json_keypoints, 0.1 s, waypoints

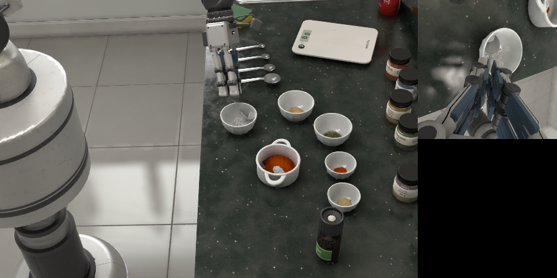R 381 -378 83, -39 -34 -86, -88 -15 46, 7. Camera -598 -992 1029, 59 41 -69, 52 -85 -6
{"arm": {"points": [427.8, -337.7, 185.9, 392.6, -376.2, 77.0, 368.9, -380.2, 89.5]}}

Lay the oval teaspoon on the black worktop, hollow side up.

{"arm": {"points": [420.1, -334.6, 186.8, 388.3, -376.8, 78.6, 370.1, -378.8, 86.6]}}
